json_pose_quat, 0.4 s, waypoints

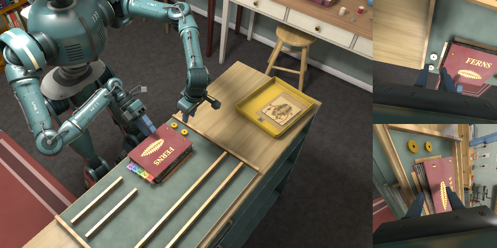R 449 -33 75, 79 1 -62, 62 1 79, 54. L 551 76 137, -17 0 -99, 1 -100 0, 29. Base. Camera 1084 -568 1085, -42 49 -76, 76 64 0
{"right": {"position": [0.449, -0.033, 0.075], "rotation": [0.307, 0.632, 0.640, 0.311], "gripper": 0.054}, "left": {"position": [0.551, 0.076, 0.137], "rotation": [0.001, -0.996, -0.003, 0.085], "gripper": 0.029}, "base": [0.000, 0.000, 0.000]}

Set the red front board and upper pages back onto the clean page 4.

{"right": {"position": [0.443, -0.033, 0.081], "rotation": [0.311, 0.635, 0.635, 0.311]}}
